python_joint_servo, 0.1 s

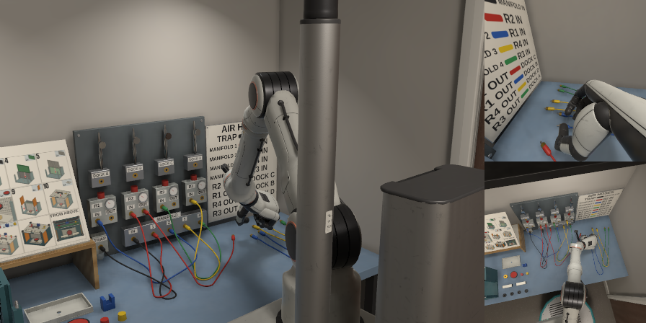R joints 23 42 99 95 -34 3, 711 -375 67, 57 -11 -82, -19 -98 -1, 10, tips 24 44 154, 25 90 157, 9 62 105, -14 57 93, -31 56 84. Torso joints 579. Base. Camera -507 652 689, 75 -61 -25, -63 -77 -1
arm.servo_j([0.394, 0.736, 1.725, 1.655, -0.600, 0.047])
arm.gripper.move(0.010)
arm.move_thumb(0.024, 0.044, 0.154)
arm.move_index(0.025, 0.090, 0.157)
arm.move_middle(0.009, 0.062, 0.105)
arm.move_ring(-0.014, 0.057, 0.093)
arm.move_little(-0.031, 0.056, 0.084)
torso.move(0.579)
base.move(0.000, 0.000, 0.000)

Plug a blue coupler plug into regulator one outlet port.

arm.servo_j([0.406, 0.804, 1.694, 1.572, -0.606, 0.138])
arm.move_index(0.025, 0.089, 0.157)
arm.move_little(-0.030, 0.056, 0.084)
